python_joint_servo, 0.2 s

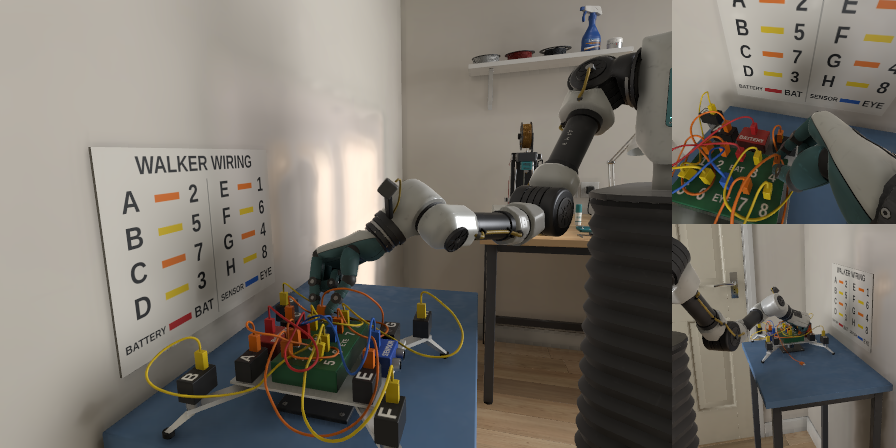R joints 37 2 61 -27 -51 81, 695 -300 101, 54 20 -82, 45 -89 8, 1, tips 14 35 124, 17 55 126, 7 45 63, -10 43 56, -22 42 51. Torso joints 369. Base. Camera 1028 182 324, -60 -79 -16, -79 61 -4
arm.servo_j([0.646, 0.031, 1.069, -0.464, -0.889, 1.416])
arm.gripper.move(0.001)
arm.move_thumb(0.014, 0.035, 0.124)
arm.move_index(0.017, 0.055, 0.126)
arm.move_middle(0.007, 0.045, 0.063)
arm.move_ring(-0.010, 0.043, 0.056)
arm.move_little(-0.022, 0.042, 0.051)
torso.move(0.369)
base.move(0.000, 0.000, 0.000)

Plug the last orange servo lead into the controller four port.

arm.servo_j([0.641, 0.031, 1.046, -0.462, -0.872, 1.420])
arm.gripper.move(0.000)
arm.move_thumb(0.019, 0.069, 0.108)
arm.move_index(0.023, 0.021, 0.107)
arm.move_little(-0.021, 0.042, 0.051)
